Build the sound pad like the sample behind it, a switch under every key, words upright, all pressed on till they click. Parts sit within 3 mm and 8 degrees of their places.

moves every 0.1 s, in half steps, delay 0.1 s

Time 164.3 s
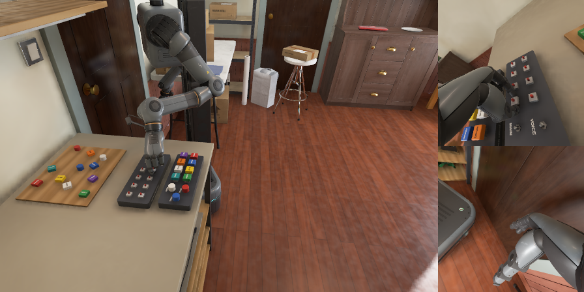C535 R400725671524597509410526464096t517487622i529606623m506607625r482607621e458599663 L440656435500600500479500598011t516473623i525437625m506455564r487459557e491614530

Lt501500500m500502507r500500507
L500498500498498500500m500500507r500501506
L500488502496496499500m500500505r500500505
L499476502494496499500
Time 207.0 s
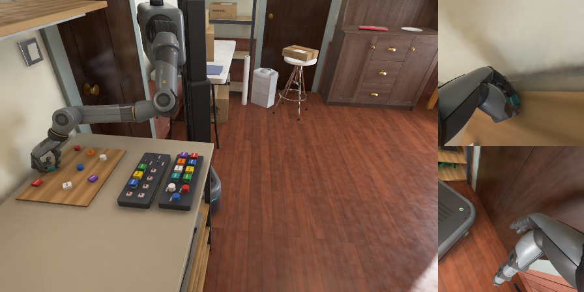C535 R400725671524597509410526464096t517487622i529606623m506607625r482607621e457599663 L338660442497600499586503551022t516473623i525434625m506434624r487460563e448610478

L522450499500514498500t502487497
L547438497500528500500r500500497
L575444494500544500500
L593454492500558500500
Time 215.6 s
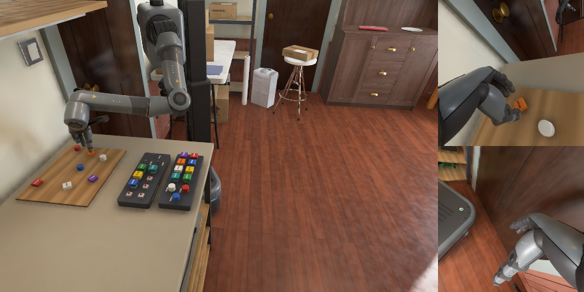C535 R400725671524597509410526464096t517487622i529606623m506607625r482607621e458599663 L366653467497600502562503422037t517480623i526426624m506427624r487460567e458613484

hold
hold
L500512502
L501524504500500498500
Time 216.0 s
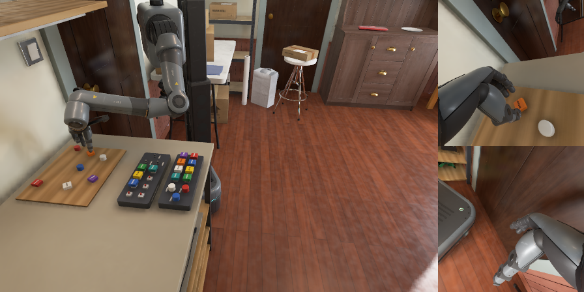C535 R400725671524597509410526464096t517487622i529606623m506607625r482607621e457599663 L366654467498600502562503422037t517480623i526426624m506427624r487460567e457615485

L501530504
L499528504
L500522502
L500514500
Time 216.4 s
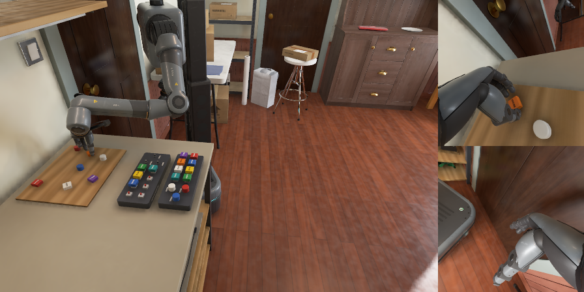C535 R400725671524597509410526464096t517487622i529606623m506607625r482607621e457599663 L366660468499600502562502422037t517480623i526426624m506427624r487460567e456616487

L500506500
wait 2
Lt500496500i500505500m500505500
Lt500490500i499510500m500510500
Lt500498500i500501500m500501500
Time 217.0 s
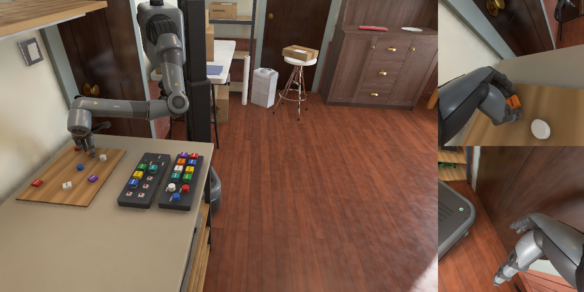C535 R400725671524597509410526464096t517487622i529606623m506607625r482607621e457599663 L366661468499600502562502421034t517479623i526428624m506429624r487460567e456616487

Lt501494499i500502499m500502499r500500498
Lt501489498i500504499m500504498r500500497
Lt501487498i499507499
Lm500506499r500500497
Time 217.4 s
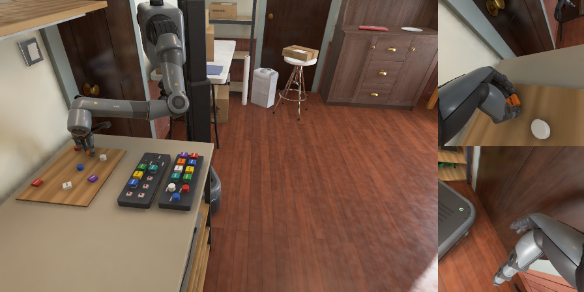C535 R400725671524597509410526464096t517487622i529606623m506607625r482607621e457599663 L366661468499600502562502421024t517472623i525432624m506433624r487460565e456616487

Lr500500497
L500492500t501489497i499507498m500506498
L500480500r500500497
L509460494500492500500m500506498
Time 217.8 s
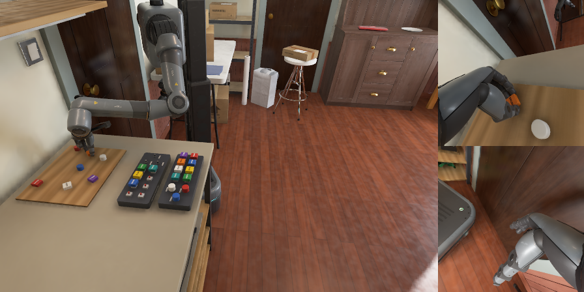C535 R400725671524597509410526464096t517487622i529606623m506607625r482607621e457599663 L366659468499600502562502422023t517472623i525433624m506433624r487460562e457615486

L524442482500476500500
L546436468502458500500i500506499r500499497
L565444454502440501500e568504535
L577458445500428502500e572508553
